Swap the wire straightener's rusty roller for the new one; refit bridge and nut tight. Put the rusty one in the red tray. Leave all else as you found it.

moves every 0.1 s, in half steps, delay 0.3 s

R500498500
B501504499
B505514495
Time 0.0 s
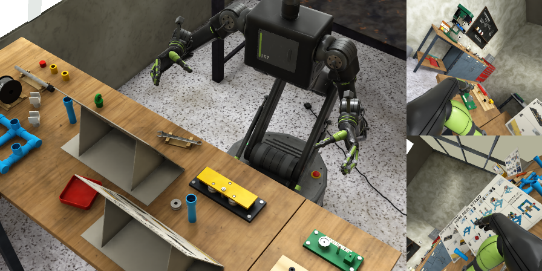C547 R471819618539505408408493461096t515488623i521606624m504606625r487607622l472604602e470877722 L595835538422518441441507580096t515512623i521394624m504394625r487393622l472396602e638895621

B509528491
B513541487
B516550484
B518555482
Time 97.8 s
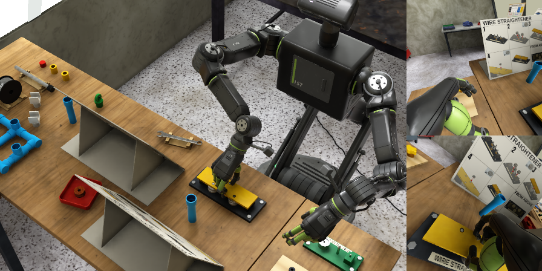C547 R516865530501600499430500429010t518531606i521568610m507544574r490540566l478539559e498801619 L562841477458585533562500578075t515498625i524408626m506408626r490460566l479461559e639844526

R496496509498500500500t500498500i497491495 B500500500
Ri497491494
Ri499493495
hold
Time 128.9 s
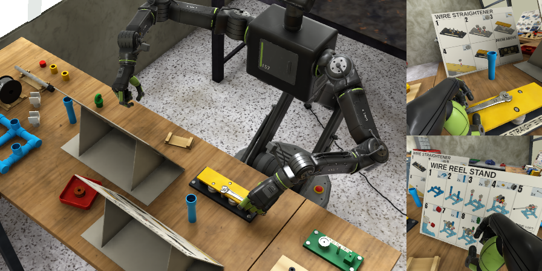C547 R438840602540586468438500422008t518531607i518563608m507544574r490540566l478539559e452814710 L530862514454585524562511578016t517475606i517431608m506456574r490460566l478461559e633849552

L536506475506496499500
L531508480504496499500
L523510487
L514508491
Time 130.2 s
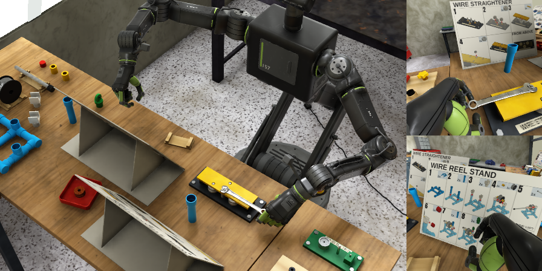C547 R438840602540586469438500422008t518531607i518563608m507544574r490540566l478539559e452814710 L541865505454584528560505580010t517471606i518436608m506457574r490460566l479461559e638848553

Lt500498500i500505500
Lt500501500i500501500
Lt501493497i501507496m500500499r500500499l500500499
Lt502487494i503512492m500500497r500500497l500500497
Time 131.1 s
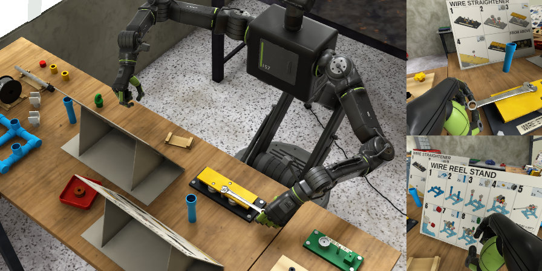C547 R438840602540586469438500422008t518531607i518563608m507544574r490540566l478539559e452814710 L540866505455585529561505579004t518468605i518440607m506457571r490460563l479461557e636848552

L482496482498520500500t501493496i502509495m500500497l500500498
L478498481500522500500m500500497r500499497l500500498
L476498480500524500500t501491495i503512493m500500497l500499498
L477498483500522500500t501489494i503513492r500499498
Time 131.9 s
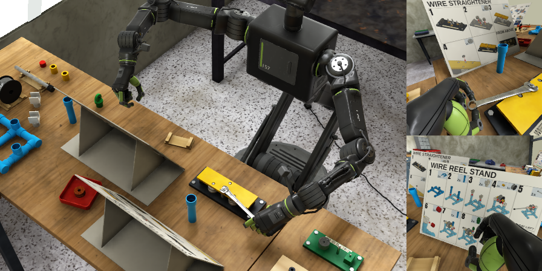C547 R438840602540586469438500422008t518531607i518563608m507544574r490540566l478539559e452814710 L533865497466586539580505560004t519467606i523440607m506456564r490459557l478459552e615844548

Lt502488493i503515491m500499499
Lt502490494i503513493r500499499
Lt501494497i502509496l500500499
Lt500495497i500508496r500499499
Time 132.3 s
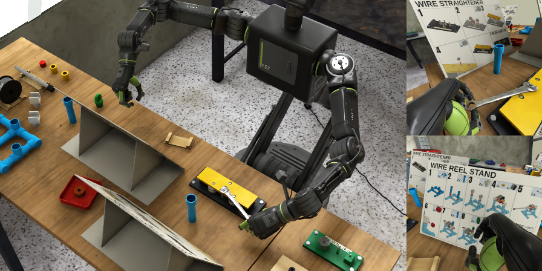C547 R438840602540586468438500422008t518531607i518563608m507544574r490540566l478539559e452814710 L531865496469586541584505553004t518467606i518440607m506455563r490458556l478458551e610842547

L503496505500498500500t500493496i498511494
L509494506500496500500i500510495
L513494505500494500500t501495497i502509495
L511494505500492500500
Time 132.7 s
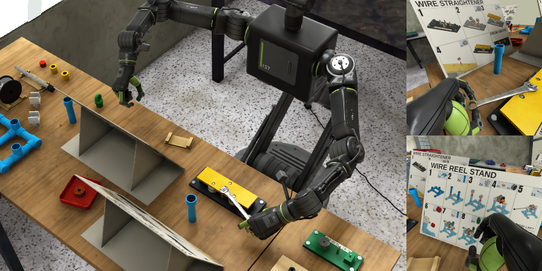C547 R438840602540586469438500422008t518531607i518563608m507544574r490540566l478539559e452814710 L531865496469586541584505554005t518467606i519439608m506454562r490457555l478458550e611842547

L508496502l501500501
hold
L505498497
L507496497
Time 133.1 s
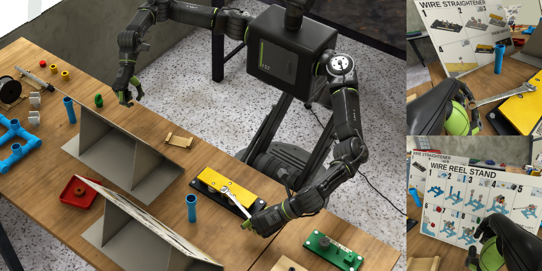C547 R438840602540586468438500422008t518531607i518563608m507544574r490540566l478539559e452814710 L533864497467586539582505558005t518467606i519439608m506454562r490457555l478458550e615843548

L507496497
L507498495
hold
hold
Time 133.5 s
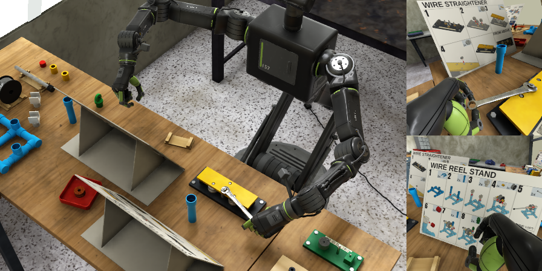C547 R438840602540586469438500422008t518531607i518563608m507544574r490540566l478539559e452814710 L534864496467586539582505558005t518467606i519439608m506454562r490457555l478458551e615843547

L502496502
hold
L504498501
L507498497
L509498496
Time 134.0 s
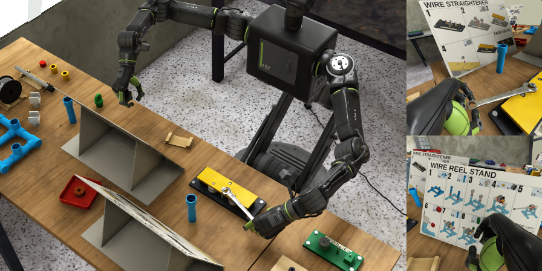C547 R438840602540586469438500422008t518531607i518563608m507544574r490540566l478539559e452814710 L534864496467586539582505558005t518467606i519439608m506454562r490457555l478458551e615843547

L513496495
L516496493500498500500
L515496495500496500500
L516498500500494500500
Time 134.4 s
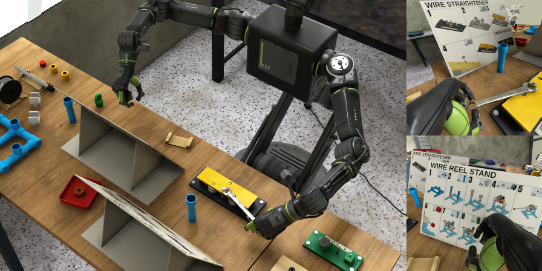C547 R438840602540586468438500422008t518531607i518563608m507544574r490540566l478539559e452814710 L535865495467586539582505558005t518467606i519439608m506454562r490457555l478458551e615843547

L519498506500488500500
L521496515500484500500e552508505
L527494524500476500500
L536494532500470500500
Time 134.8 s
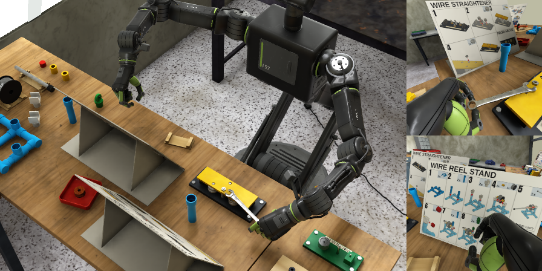C547 R438840602540586468438500422008t518531607i518563608m507544574r490540566l478539559e452814710 L538864494466586538579505561005t518467606i519439608m506454562r490457555l478458551e620844548

L536496541500468500500t500494497i501510495
L533496544500466500500t500492496i501512494
L530496548500464500500t501490494i502514492
L528498549502464500500t501488493i503515491
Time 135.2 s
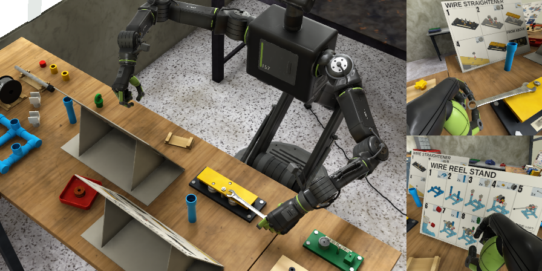C547 R438840602540586468438500422008t518531607i518563608m507544574r490540566l478539559e452814710 L545864501458586529563505577005t518467606i519439608m506454562r490457555l478458551e638845552

L524498550502466500500t502486492i504517490
L521498554502466500500t501484491i503518488
L517496555500466500500t502484492
L513496554500466500500t501486493i503516490
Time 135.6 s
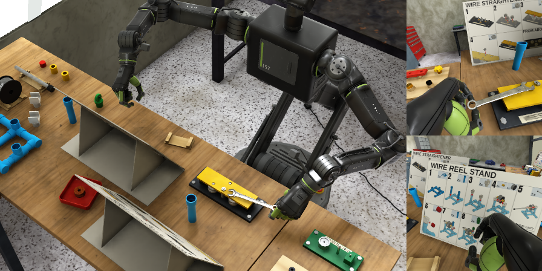C547 R438840602540586468438500422008t518531607i518563608m507544574r490540566l478539559e452814710 L551864511452586516540505591005t518467605i520440607m506454562r490457555l478458551e652843557

L511498554502464500500t502484492i503518489
L506500555502464500500t502484491
L501500553502466500500
L497498549500470500500
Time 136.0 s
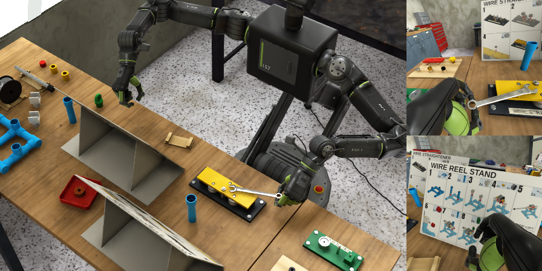C547 R438840602540586468438500422008t518531607i518563608m507544574r490540566l478539559e452814710 L554864521450586504518505598005t518467605i520440607m506454562r490457555l478458551e656842559

L494498536500476498500
L492498525502484498500
L495500513502492500500
L499498506500498500500t501488494i503515492
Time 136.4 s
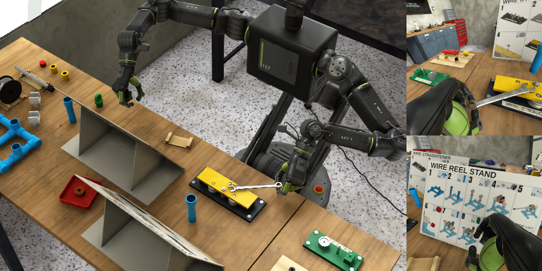C547 R438840602540586469438500422008t518531607i518563608m507544574r490540566l478539559e452814709 L554864531449586492493506600004t518467605i518440607m506454562r490457555l478458551e649847557

Lt501493496i502511495m500500499r500499499l500500499
Lt501495497i502508496
hold
L500500500t500495497i502509495m500500501l500500501
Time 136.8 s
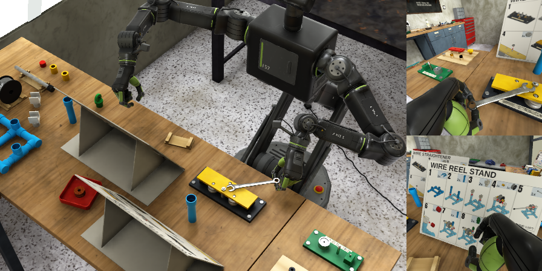C547 R438840602540586469438500422008t518531607i518563608m507544574r490540566l478539559e452814709 L553864533450586489488505599005t518467606i518440607m506454562r490457555l478458551e646849556

L498502500500502500500
L496502501500504500500
L496502501r500500501
L496500499
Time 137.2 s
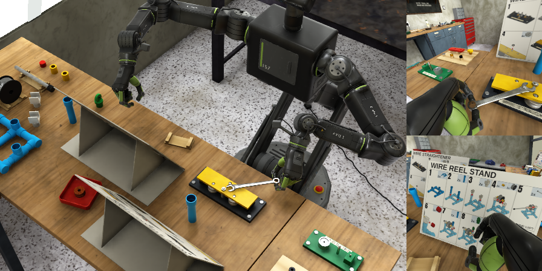C547 R438840602540586468438500422008t518531607i518563608m507544574r490540566l478539559e452814710 L553864533450586490488505599005t519467606i519439608m506454562r490456555l478458550e646849556

L494498499
L494498499
L496498499
L494498499t500494497i501510495
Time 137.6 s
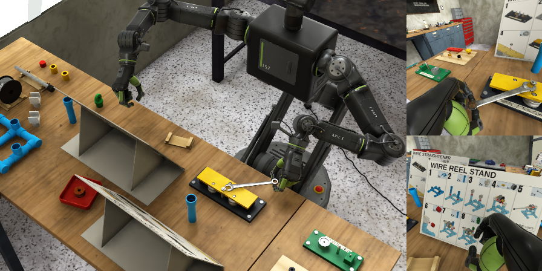C547 R438840602540586468438500422008t518531607i518563608m507544574r490540566l478539559e452814710 L551865533450586490490505599005t518467606i519439608m506454562r490456556l478458551e645849556

L494500499t500495497
L496498499i501509495
L496498501t501494497i502510495
L494498501t501492496i502512494
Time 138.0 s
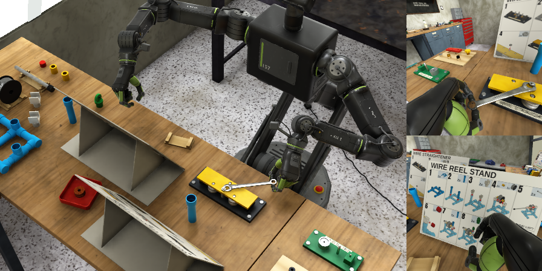C547 R438840602540586468438500422008t518531607i518563608m507544574r490540566l478539559e452814709 L550865532450586490489505599005t518467606i519439607m506454562r490456556l478458551e644850555

L494498499t501495498i502509496
L494498499
L496498499
L498496500t500495497i501509495
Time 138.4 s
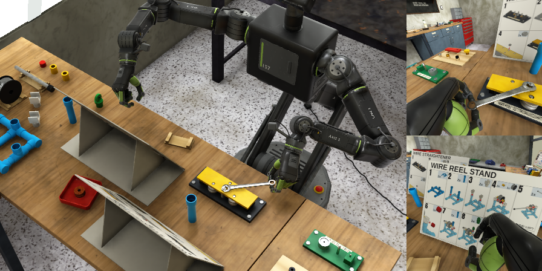C547 R438840602540586469438500422008t518531607i518563608m507544574r490540566l478539559e452814709 L549865532450586490490505599005t518467606i518439607m506454562r490456556l478458551e642851555

hold
hold
hold
L502498492500508500500
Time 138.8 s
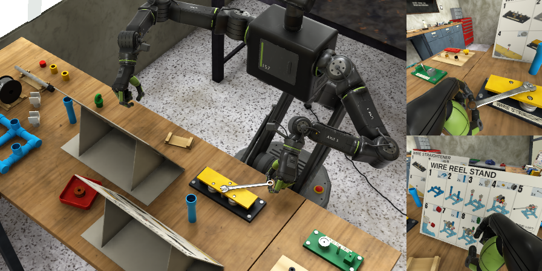C547 R438840602540586469438500422008t518531607i518563608m507544574r490540566l478539559e452814709 L548865531450586490489505599005t518468606i518439608m506454562r490456556l478458551e641851555

L501498484500514500500
L502498474500520500500
L501500467500526500500e532476505
L500498461500530500500
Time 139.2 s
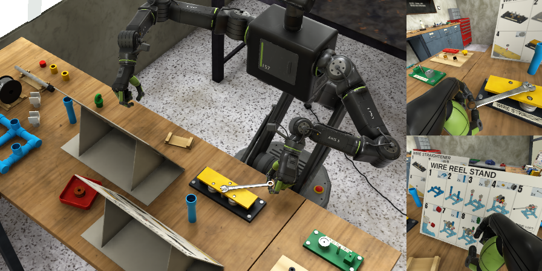C547 R438840602540586468438500422008t518531607i518563608m507544574r490540566l478539559e452814710 L548865529449586493495505600005t518467606i518439607m506454562r490456556l478458551e643850555

L497498458500532502500
L493498456500534502500
L489496455500536502500
L487496456500534502500
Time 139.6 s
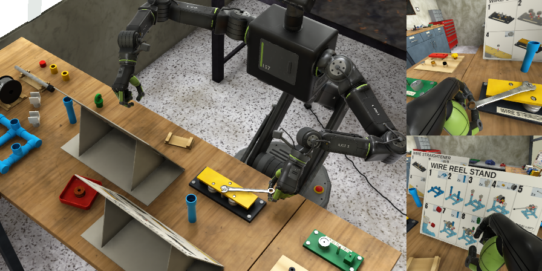C547 R438840602540586468438500422008t518531607i518563608m507544574r490540566l478539559e452814709 L547865522449586505517505598005t518467606i518439607m506454562r490456556l478458551e649845556

L484498460498534500500t501494497i502510495
L482498461498534500500t501492496i502512494
L478498462498534500500t501489495i503514493
L476498462498536500500t501487493i503515491
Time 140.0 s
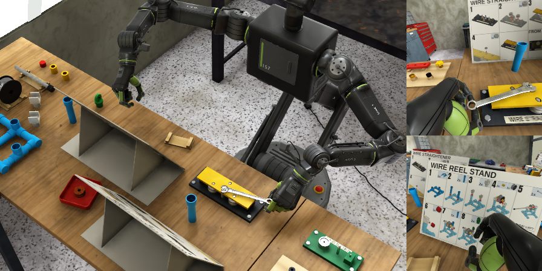C547 R438840602540586469438500422008t518531607i518563608m507544574r490540566l478539559e452814709 L544865512452586518543504590005t518467606i518439607m506454562r490456556l478458551e646845555

L473498465500534500500t502485492i503517490
L472498471500534502500t502483490i501518488
L473498476498532502500t501486492i501516490
L474498480498526500500t502484491i504518489
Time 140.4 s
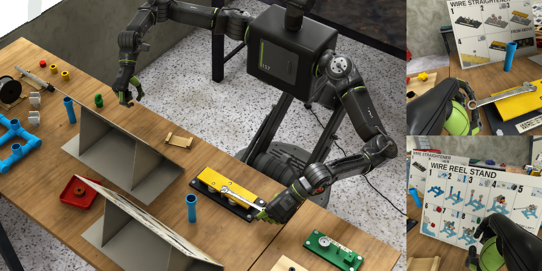C547 R438840602540586469438500422008t518531607i518563608m507544574r490540566l478539559e452814710 L539865504459586531565504576005t518467606i520440607m506454562r490456556l478458551e634846551

L477496483498522500500i503518489
L482498488498518500500
L485498493498514500500
L492498498
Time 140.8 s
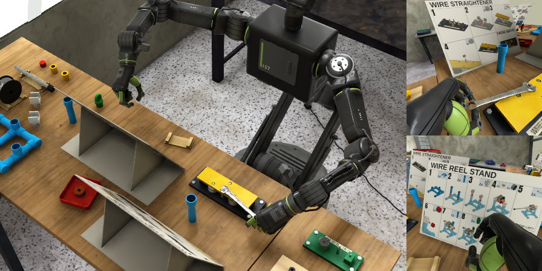C547 R438840602540586469438500422008t518531607i518563608m507544574r490540566l478539559e452814710 L534865498465586538579505561005t518467605i518440607m506454562r490456556l478458551e619844548

hold
hold
L505498505500498500500
L507498506500494500500
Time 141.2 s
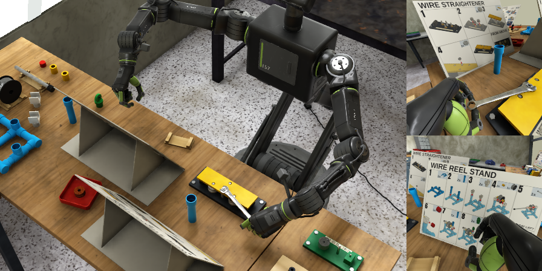C547 R438840602540586469438500422008t518531607i518563608m507544574r490540566l478539559e452814710 L532865497468586540583505555005t518467605i519440607m506454562r490456556l478458551e614842547

L509496506500492500500
L509496506500492500500t501488494i503515492
L507498504t500493496i501511494m500500499r500500499l500500499
L504498501500498500500t500495498i502508496
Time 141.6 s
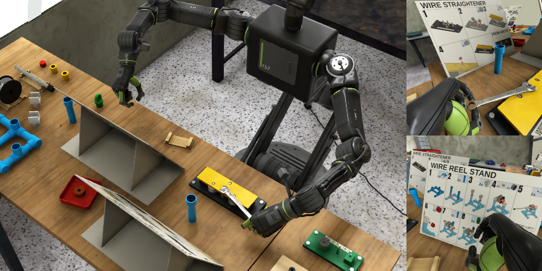C547 R438840602540586469438500422008t518531607i518563608m507544574r490540566l478539559e452814710 L533865498466586539581505558004t518467605i519440607m506454562r490456556l478458551e617843547

L505498497t500495497
L507498495m500500501l501500500
L507496497
L509496498
